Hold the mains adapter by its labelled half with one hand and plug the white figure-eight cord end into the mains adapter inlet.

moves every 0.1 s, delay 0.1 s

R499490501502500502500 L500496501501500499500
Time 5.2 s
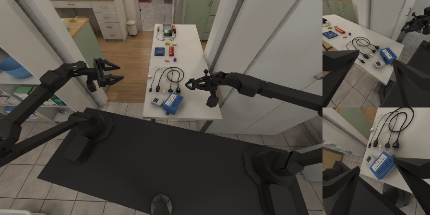C556 R540615365445566551583537542066 L451598370581537546548503412066

R502488499501503504500 L503497501503503501500
R505484497499507507500 L506500501506508503500
R510484495496513510500 L511504501511514507500
R513483493493518513500 L514506500515521509500
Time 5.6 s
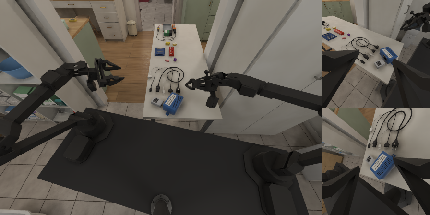C556 R541616365446566552584541536066 L452599370582538543543508410066

R515486493491522515500 L516506501519525510500
R516490493489523516500 L518505500521527509500
R516492493489523516500 L518505502522527508500
R516493493489523516500 L517505502523527508500
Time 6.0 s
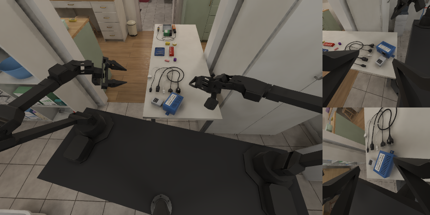C556 R546616363450566556582557507066 L456603370587541528515532406066

R516494492489523516500 L517505502523528507500
R516495491489523516500 L517505501524529507500
R517496491490523516500 L517506502524529506500
R517496491490524516500 L516505502525530506500
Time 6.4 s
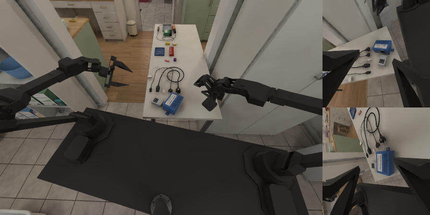C556 R551619361455568558569568475066 L461607370589545511482556419066

R517497491490524516500 L516507502525530505500
R517497491490524516500 L516507502525530505500
R518498491490524516500 L516509501525529504500
R518498491490524516500 L515510500525530504500
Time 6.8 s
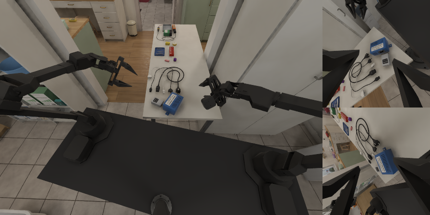C556 R557621359460569561544572447066 L466611371586551495454572448066

R517498491491524516500 L514511500525530504500
R515499491491524516500 L513512501524530504500
R515499491492524516500 L513513502524530503500
R517499491492524516500 L513514502523531503500
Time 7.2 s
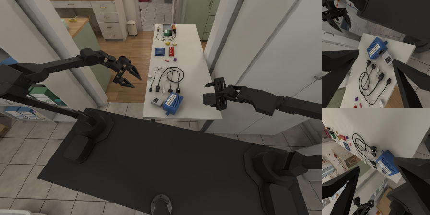C556 R562624356466571562513569428066 L470617370579558481439579488066

R518500492492525516500 L513515503524531503500
R518500492492525516500 L513516504524531503500
R518501492493525515500 L513517505524531503500
R517503492493525515500 L513517505523531503500
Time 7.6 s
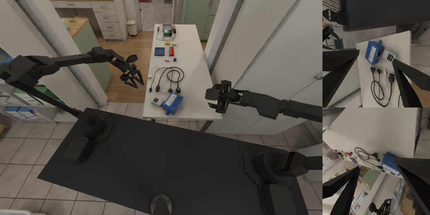C556 R568627354472573563479559422066 L473623371568567472440574530066

R517504492494525515500 L513518506523531503500
R516504493494526516500 L512519506523531502500
R516504493494526516500 L512520507524532502500
R516504493495526515500 L513519508523532502500
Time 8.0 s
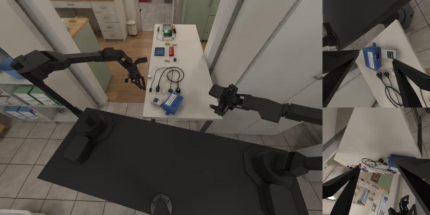C556 R573631351479575563446545429066 L477631372555577468455560566066

R516505493495526515500 L514519509523532502500
R515505493495526515500 L515518509523532502500
R514507493496526515500 L515518510523533501500
R513508493496526515500 L515518511523533501500
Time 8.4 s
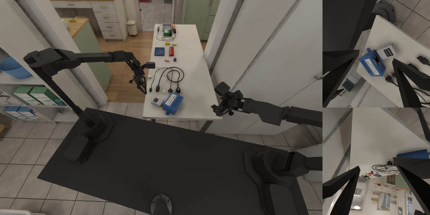C556 R578635349486577562420528447066 L480638373540587470482539590066

R513511492496526514500 L514518512523533500500
R514516491495526513500 L515518512523533500500
R513518491495525512500 L515518512522532500500
R512518491496523510500 L515516511519529500500
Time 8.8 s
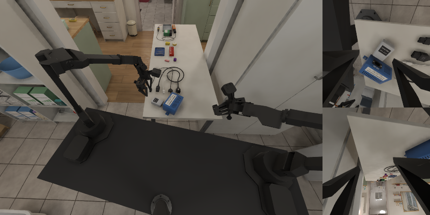C556 R583640346492579561404510474066 L483646376529593479519516597066

R510515493497518508500 L512515508516524500500
R507512494498513506500 L509514505512518500500
R504508497499508504500 L506510503509512500500
L504505501505507499500
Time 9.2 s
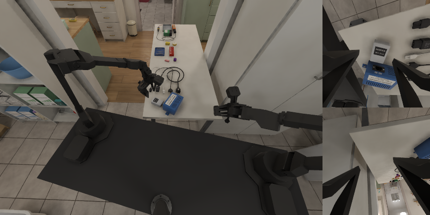C556 R586645344497581559400500495066 L486652378523596487544502590066

R499501500500501501500
hold
hold
L503502500500499499500
L506508499499497499500
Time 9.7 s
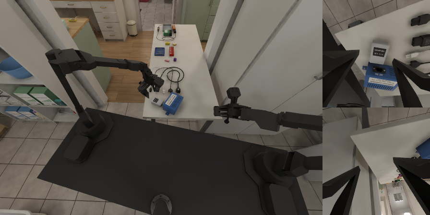C556 R586646343498581558400499498066 L487653378523597489547499588066

L509515499499495498500
L512520499498493498500
L513520499499493497500
L512518500499494497500
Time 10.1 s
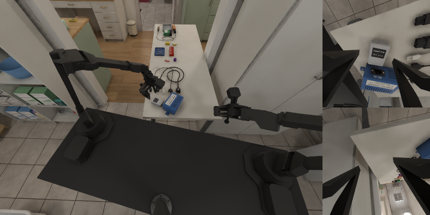C556 R586646343498581558400499498066 L488657378524596488543500590066

L509512500
L506506500
L504501500500499499500
hold
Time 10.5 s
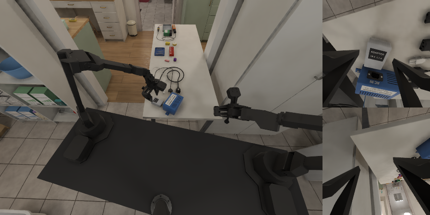C556 R586646343498581558400499498066 L491663378526596489539500592066

hold
L503501500
L503505500
L503510501
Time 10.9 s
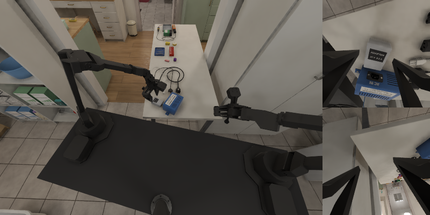C556 R586646343498581558400499498066 L491663378526596489538501592066

L502513500
L502514500
L502514499
L502512499
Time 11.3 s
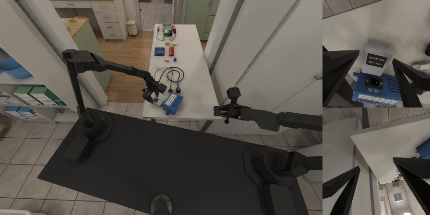C556 R586646343498581558400499498066 L491668378526596489538500592066

L502509500
L502505500
hold
hold
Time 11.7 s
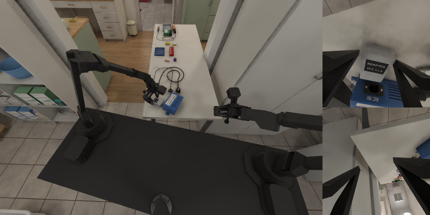C556 R586646343498581558400499498066 L491671378526596489538500592066

L502498500500500499460
L502498500500500499460
L502498500500500499460
L501498500500500499490
L501498500500500499490
L501498500500500499490
hold
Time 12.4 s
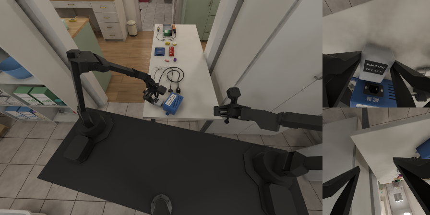C556 R586646343498581558400499498066 L491672378527596488538501592050

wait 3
L503482502501500498500
L505466504502500497500
L506448504
L509433505503499495500
L512430501503494495500
